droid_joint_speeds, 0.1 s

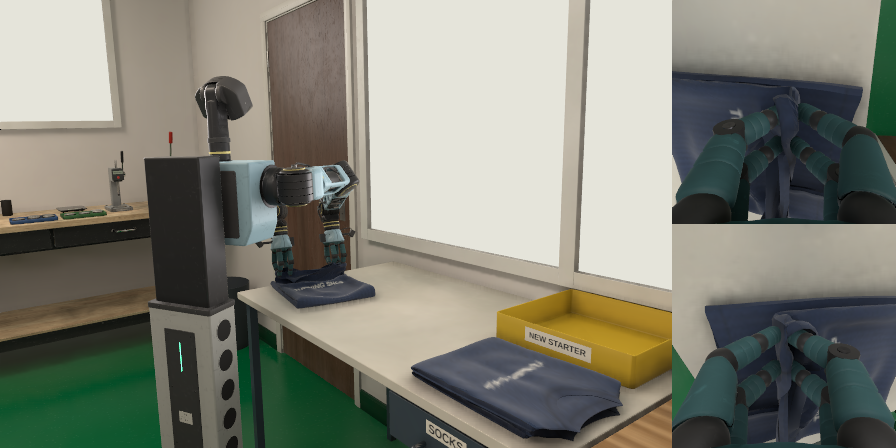R joints 94 6 -126 54 -66 77 -9, 540 -119 64, -16 -18 -97, -61 -75 24, 0, tips 19 -9 131, 19 7 132, -19 7 132, -19 -9 132. L joints 86 25 -108 102 -86 64 125, 382 11 64, -15 -19 -97, 61 75 -24, 1, tips 19 17 129, 19 -1 129, -19 -5 131, -19 11 130. Torso joints 715. Base. Camera -1159 -977 532, 88 44 -16, 45 -89 -3

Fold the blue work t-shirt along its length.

[-0.13, -0.11, 0.00, -0.20, -0.06, 0.03, -0.01, 1.00, 0.000, 0.000, 0.000, 0.000, 0.000, 0.000, 0.000, 0.000, 0.000, 0.000, 0.000, 0.000, -0.08, 0.06, -0.02, -0.04, -0.02, -0.09, -0.11, 1.00, 0.000, 0.000, 0.000, 0.000, 0.000, 0.000, 0.000, 0.000, 0.000, 0.000, 0.000, 0.000, 0.001, 0.000, 0.000, 0.00]
